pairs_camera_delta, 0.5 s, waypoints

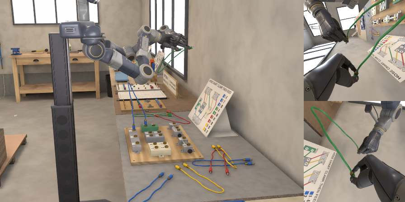R 159 -317 2053, 83 54 -15, 35 -29 89, 2, tips 12 35 124, 16 58 126, 6 45 63, -10 43 56, -22 41 51. L 241 -349 2192, 86 50 -9, 20 -16 97, 2, tips 12 -34 124, 16 -58 126, 7 -45 63, -10 -43 56, -22 -42 51. Base. Camera 1524, -1 -97 -25

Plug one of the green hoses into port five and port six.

R: position x=-19 y=+110 z=-65 rotation rx=+11.2 ry=-2.9 rz=+29.0 grip=-2 thumb thumb_x=+7 thumb_y=+31 thumb_z=-14 index index_x=+6 index_y=-32 index_z=-16 middle middle_x=+0 middle_y=+0 middle_z=+0 ring ring_x=+0 ring_y=+0 ring_z=+0 little little_x=+1 little_y=-1 little_z=+1 | L: position x=-49 y=+110 z=-65 rotation rx=+3.2 ry=-17.7 rz=+22.9 grip=-2 thumb thumb_x=+6 thumb_y=-30 thumb_z=-13 index index_x=+6 index_y=+29 index_z=-14 middle middle_x=+0 middle_y=+0 middle_z=+0 ring ring_x=+0 ring_y=+0 ring_z=+0 little little_x=+1 little_y=+1 little_z=+1 | base forward=+0 left=+0 turn_left=+0.0
